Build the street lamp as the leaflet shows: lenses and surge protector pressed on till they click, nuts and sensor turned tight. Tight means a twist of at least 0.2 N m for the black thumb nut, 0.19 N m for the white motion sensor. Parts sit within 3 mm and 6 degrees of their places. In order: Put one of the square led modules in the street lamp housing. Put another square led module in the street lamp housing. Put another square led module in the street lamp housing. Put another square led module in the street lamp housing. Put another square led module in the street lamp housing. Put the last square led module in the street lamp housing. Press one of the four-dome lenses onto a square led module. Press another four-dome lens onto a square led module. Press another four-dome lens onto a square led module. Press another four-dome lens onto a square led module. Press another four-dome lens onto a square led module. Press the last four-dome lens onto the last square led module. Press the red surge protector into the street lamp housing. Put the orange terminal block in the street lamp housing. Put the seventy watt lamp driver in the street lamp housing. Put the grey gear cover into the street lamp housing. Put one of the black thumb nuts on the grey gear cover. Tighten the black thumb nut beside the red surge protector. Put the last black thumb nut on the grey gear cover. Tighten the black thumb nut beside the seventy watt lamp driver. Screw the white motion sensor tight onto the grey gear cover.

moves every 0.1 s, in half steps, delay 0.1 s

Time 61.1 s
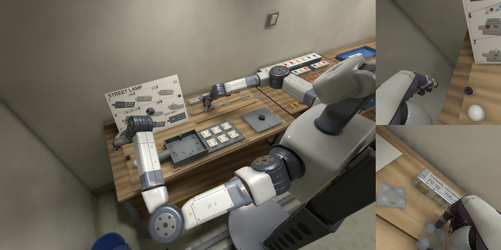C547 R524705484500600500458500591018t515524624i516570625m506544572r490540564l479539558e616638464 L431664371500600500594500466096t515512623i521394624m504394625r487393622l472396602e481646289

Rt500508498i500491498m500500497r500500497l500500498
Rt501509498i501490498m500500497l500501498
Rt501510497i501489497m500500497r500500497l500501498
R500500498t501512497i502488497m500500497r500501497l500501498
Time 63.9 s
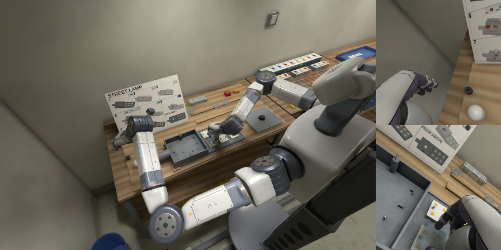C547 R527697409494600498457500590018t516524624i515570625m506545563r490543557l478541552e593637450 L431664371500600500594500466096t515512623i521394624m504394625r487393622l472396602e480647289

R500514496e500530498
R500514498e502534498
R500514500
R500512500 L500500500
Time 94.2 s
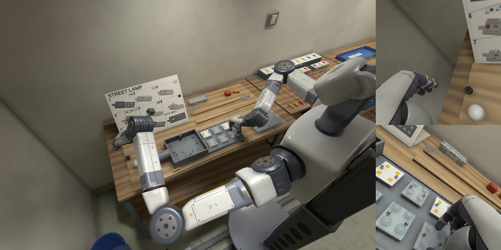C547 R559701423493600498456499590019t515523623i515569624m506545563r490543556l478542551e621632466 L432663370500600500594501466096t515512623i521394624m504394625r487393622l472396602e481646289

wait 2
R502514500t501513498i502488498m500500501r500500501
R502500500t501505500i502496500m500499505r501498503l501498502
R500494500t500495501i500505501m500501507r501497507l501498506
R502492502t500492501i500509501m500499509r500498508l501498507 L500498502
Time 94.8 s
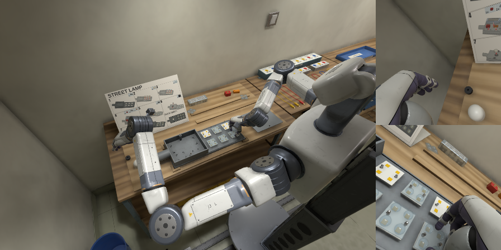C547 R559701423495600497456500590018t516523624i516569625m506544567r490541559l479540554e621632466 L431664371500600500594500466096t515512623i521394624m504394625r487393622l472396602e480647289

R505478509500504500500t499491500i499511500m500499507
R512464521500510500500t500495500i500506500l500500503
R520460553500528500500i500501500r500500502
R531466580500544498500
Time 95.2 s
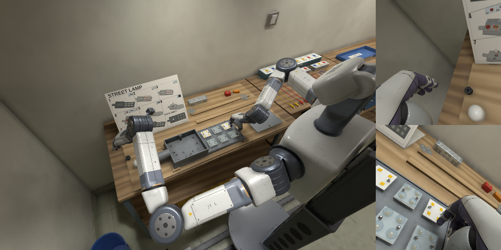C547 R561695428495600498464500593031t515515624i515579625m506543574r490540565l478539559e625628467 L431664371500600500594500466096t515512623i521394624m504394625r487393622l472396602e480646290

R539476597500556498500
R539486599500562498500e547478509
R537494597500564498500e536466504
R533496594500562496500e524454499
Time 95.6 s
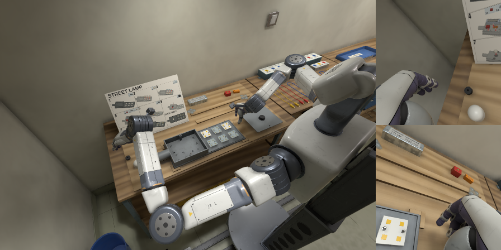C547 R568691447495600499503501600030t515515624i515578626m506543574r490540566l478539559e635624469 L431663371500600500594500466096t515512623i521394624m504394625r487393622l472396602e480646290

R534498590500562496500e520464498
R534500588500562498500e515466496
R534502586500564498500e510480497
R532502586500562498500
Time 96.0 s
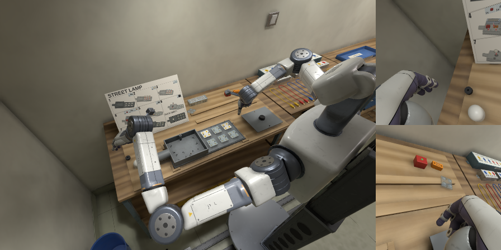C547 R575691465497600501545501590030t515515624i515578626m506543574r490540566l478539559e638617469 L431664371500600500594500466096t515512623i521394624m504394625r487393622l472396602e480647290

R530506586500562498500
R532508586498562498500e502492498
R532508588498562498500e496490498
R532506590500562498500
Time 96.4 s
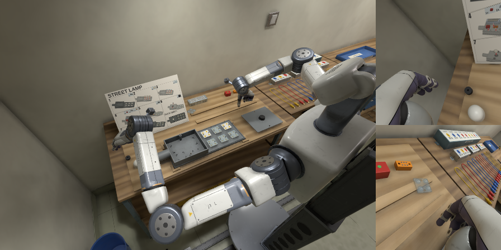C547 R581692482499600501578501563030t515515624i515578626m506543574r490540566l478539559e639617469 L431664371500600500594500466096t515512623i521394624m504394625r487393622l472396602e480647290

R534510592500562498500
R537512597498562498500
R539514601498560500500
R537516599498556500500
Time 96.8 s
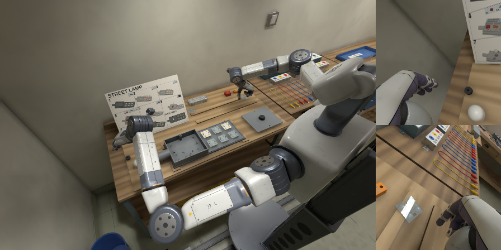C547 R588694501500600500597500526030t515515624i515578626m506543574r490540566l478539559e638622469 L431664371500600500594500466096t515512623i521394624m504394625r487393622l472396602e480647290

R531516584500542500500
R523516561502528500500
R512510534502514500500
R505504513
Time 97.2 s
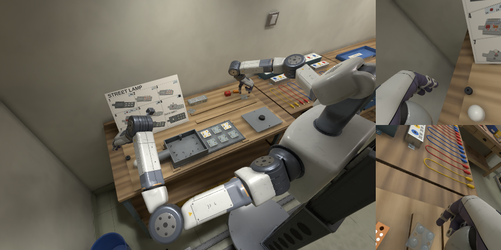C547 R593698514500600499600500503030t515515624i515578626m506543574r490540566l478539559e634627469 L431664371500600500594500466096t515512623i521394624m504394625r487393622l472396602e480647290

hold
hold
R500518500
R502534498
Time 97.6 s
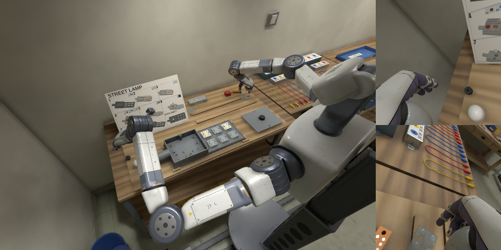C547 R593698514500600500600500503030t515515624i515578626m506543574r490540566l478539559e634628469 L431664371500600500594500466096t515512623i521394624m504394625r487393622l472396602e480647290

R502544498
R500538500
R500524500
hold
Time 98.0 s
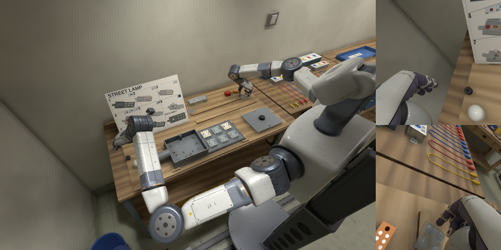C547 R593705514500600500600500503030t515515624i515578626m506543574r490540566l478539559e633631469 L431664371500600500594500466096t515512623i521394624m504394625r487393622l472396602e480647290

hold
hold
Rt500506500i500495500
hold
Ri500495500
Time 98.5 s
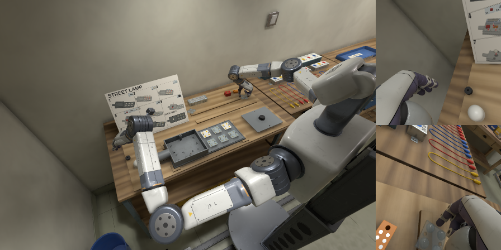C547 R594706514500600500600500503026t515518625i515575626m506543574r490540566l478539559e633632469 L431664371500600500594500466096t515512623i521394624m504394625r487393622l472396602e480647290

Rt500502500
Rt500507499i501492499m500500498r500500498l501500499
Rm500500497r500500497l501500498
Rt500508499i501491499l500500497
Rt500508499i500492499m500500497r500500497
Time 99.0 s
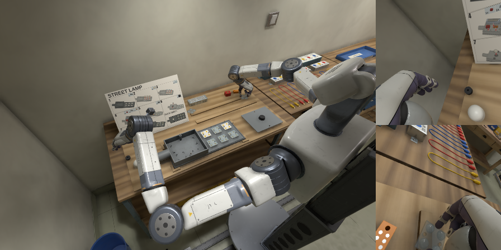C547 R594705514500600500600500503018t515523624i516570625m506543572r490540564l479539557e633631469 L431664371500600500594500466096t515512623i521394624m504394625r487393622l472396602e480647290

R498504500500500498500t500507499i500492499l500500498
Rt501508498i501491498m500500497r500501498l500501498
R500504500t501510498i501490497r500501498
R500502498t501510498i501489497m500500497r500501498l500501498
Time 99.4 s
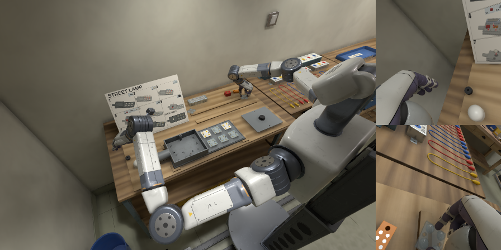C547 R594705514501600500600499503017t515524624i515569625m506543568r490541561l478540555e632631469 L431664371500600500594500466096t515512623i521394624m504394625r487393622l472396602e480647290

R495490491500496500500t501512498i502488497m500501498r500501498
R488476481500492500500t501513497i502487497m500501498r500501498l500501498
R475466457500474500500t501514496i502486496m500501498r500501498
R462466431502458500500t501515496i501485496m500501498r500501498l500501498
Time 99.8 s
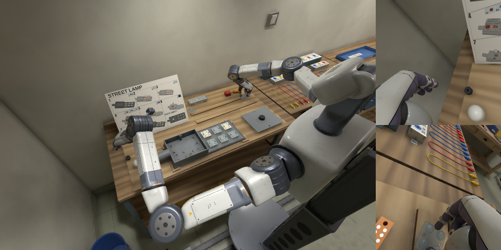C547 R591702510500600500599500510018t515524624i516569625m506544566r490542559l478541553e634628469 L431664371500600500594500466096t515512623i521394624m504394625r487393622l472396602e480647290

R453472418502444500500
R453478416500440500500t501516496m500501498r499501498
R455482420500438500500
R457486423500438500500
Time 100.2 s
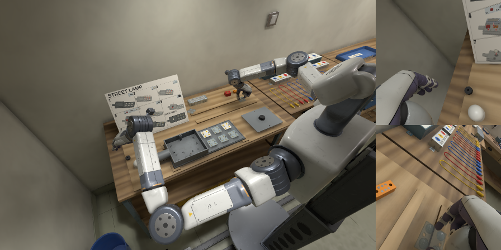C547 R582697494500600502588499548018t515524624i515569625m506545563r490543557l478542552e636622469 L431664371500600500594500466096t515512623i521394624m504394625r487393622l472396602e480647290

R458488427500438502500e497468494
R460490429500438502500e493470493
R460490429500438500500e496478496
R460490429500438500500e493482495
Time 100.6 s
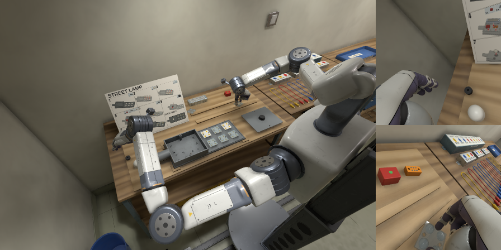C547 R574695480499600502560499580019t515524624i515569625m506545563r489543556l478542551e635616468 L431664371500600500594500466096t515512623i521394624m504394625r487393622l472396602e480647290

R460492429500438500500
R460494431500438502500
R460494429500438502500
R458496427500440502500
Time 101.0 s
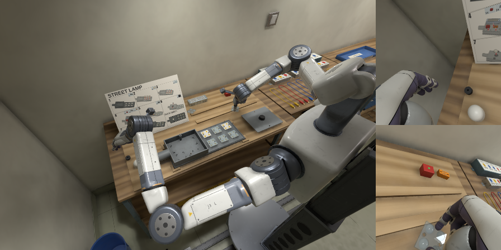C547 R566693466498600501521499598019t515524624i515569625m506545563r489543556l478542551e633613467 L431664371500600500594500466096t515512623i521394624m504394625r487393622l472396602e480647290

R456498425500440502500
R455500420500438502500
R453504418500438502500
R453510416500442502500
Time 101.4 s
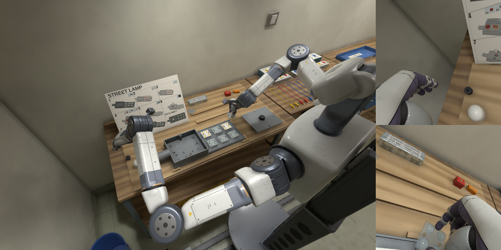C547 R557693450496600500480499598019t515524624i515569625m506545563r489543556l478542551e629612466 L431664371500600500594500466096t515512623i521394624m504394625r487393622l472396602e480647290

R462520431500454502500
R471524452500470500500
R485518476498486500500
hold
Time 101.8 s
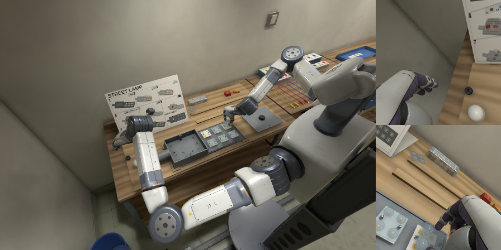C547 R551697440496600499458499591019t515524624i515569625m506545563r489543556l478542551e623614464 L431664371500600500594500466096t515512623i521394624m504394625r487393622l472396602e480647290

hold
hold
hold
R500504500504498502500
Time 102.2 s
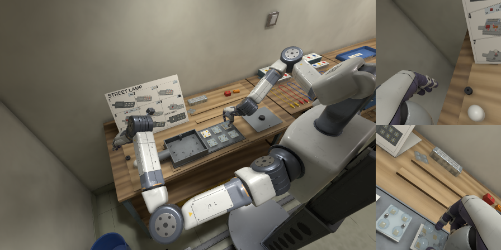C547 R551697440496600499458499591019t515524624i515569625m506545563r489543556l478542551e623614465 L431664371500600500594500466096t515512623i521394624m504394625r487393622l472396602e480647290

R500508500506496503500
R500512500
R500514500
R500514500
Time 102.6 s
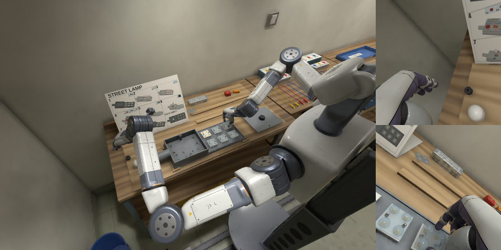C547 R551699440495600501456497590019t515524624i515569625m506545563r489543556l478542551e622616465 L431664371500600500594500466096t515512623i521394624m504394625r487393622l472396602e480647290

R500512500
hold
R500504500
hold
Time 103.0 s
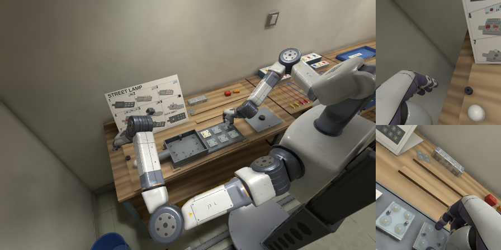C547 R551700440495600501456497590019t515524624i515569625m506545563r489543556l478542551e622616465 L431664371500600500594500466096t515512623i521394624m504394625r487393622l472396602e480647290

hold
R500510500
R500518500
R500524502
R502530502
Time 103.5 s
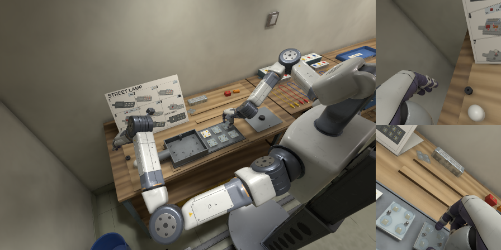C547 R551700439494600502456496590019t515524624i515569625m506545563r489543556l478542551e622617465 L431663371500600500594500466096t515512623i521394624m504394625r487393622l472396602e480646290

R502530502
hold
hold
R502512502t502514497i503486496m500499500
R502498502t501506499i502494498m500499504r501498503l501498502
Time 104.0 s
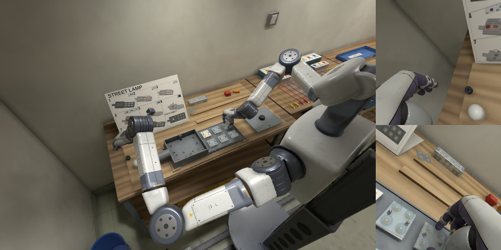C547 R551701439494600501456496590019t515524624i515569625m506545563r489543556l478542551e622617465 L432663371500600500594501466096t515512623i521394624m504394625r487393622l472396602e480647289

R500494502t500497501i500503500m500500507r501498507l501497504e500488498
R500490500t499494501i499507501m500499509r500498508l501497506e498486496
R500478500t499493500i499509501m500499508l500499506
R502462498t500495500r500499503l500501503
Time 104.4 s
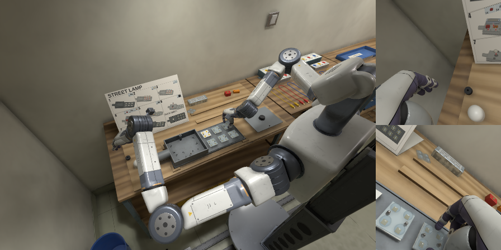C547 R551699440495600501456497590024t515520624i515574626m507544571r490541563l479539557e622615464 L431664371500600500594500466096t515512623i521394624m504394625r487393622l472396602e480647290

R500440502t500498500r500500502l500500502
R500424500
R500416500
R500416498t500501500
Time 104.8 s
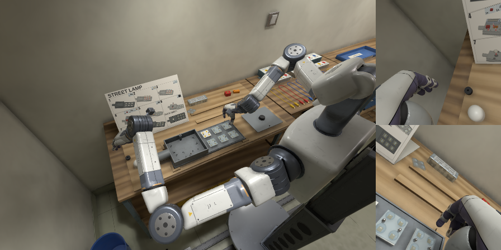C547 R551687440495600501456497590028t515517624i515576625m507543575r490540566l478539559e626607463 L431664371500600500594500466096t515512623i521394624m504394625r487393622l472396602e480647290

R500434500
R500454502
R500476502
hold
